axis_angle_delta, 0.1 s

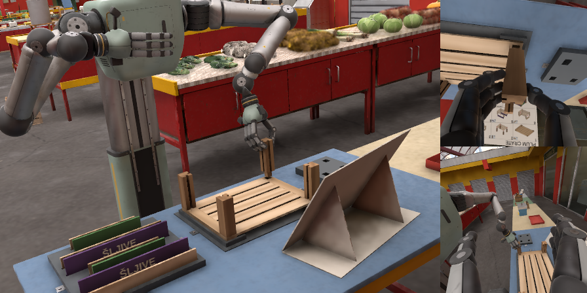R 407 -125 559, 4 100 -8, 100 -4 -8, 126, tips 0 -75 145, 23 74 147, 0 74 147, -23 74 147. L 401 258 137, 46 -3 -89, 3 100 -2, 30, tips 0 25 144, 23 -22 147, 0 -23 147, -23 -20 146. Base. Camera 1643 -779 722, -78 53 -34, 59 80 -10

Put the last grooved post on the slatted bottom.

right position: 0.1 0.0 0.0; rotation: -0.44 0.89 0.10 0.1
left position: 0.0 0.0 -0.6; rotation: -0.10 0.90 0.42 0.9; gripper: 1.5; thumb: 0.0 -2.7 -1.1; index: 0.0 1.5 -0.5; middle: 0.0 1.6 -0.5; ring: 0.0 1.1 -0.5
base: 0.0 0.0 0.0
